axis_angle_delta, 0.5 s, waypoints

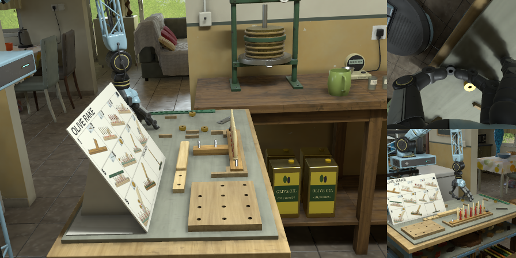R 476 255 20, 1 1 -100, 81 59 1, 13, tips 0 -21 158, 30 111 167, 0 16 159, -30 111 167. Base. Camera 835 -1228 565, -6 94 -34, 100 5 -5

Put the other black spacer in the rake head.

position: 0.7 -0.7 4.8; rotation: -0.52 0.12 -0.84 0.4; gripper: 0.0; thumb: 0.0 0.4 -0.1; index: 0.0 -1.1 0.6; middle: 0.0 -0.5 -0.2; ring: 0.0 -1.1 0.6
base: 0.0 0.0 0.0
